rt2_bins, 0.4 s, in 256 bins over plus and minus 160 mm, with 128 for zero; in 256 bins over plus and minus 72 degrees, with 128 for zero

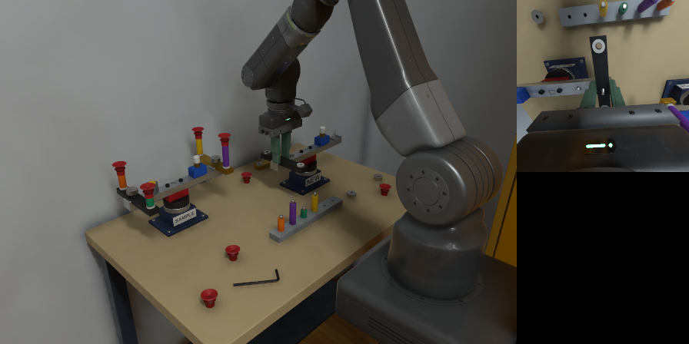R 531 -121 924, -1 0 -100, 1 100 0, 23. Base. Camera -165 622 1380, 65 -62 -44, -70 -72 -2

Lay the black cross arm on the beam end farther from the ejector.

0 128 127 128 128 128 128 178 128 128 128
